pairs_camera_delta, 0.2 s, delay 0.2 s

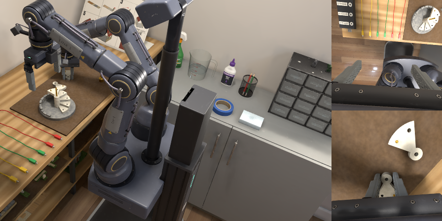R -480 -166 1751, -14 74 65, -97 3 -25, 26. L -390 -107 1154, -14 74 66, 43 -55 71, 110. Base. Camera 1983, 14 -74 -66

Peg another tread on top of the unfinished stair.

R: position x=+1 y=-4 z=-3 rotation rx=+0.2 ry=-0.4 rz=-0.2 grip=-26 | L: position x=+0 y=+0 z=+0 rotation rx=+0.1 ry=+0.0 rz=+0.1
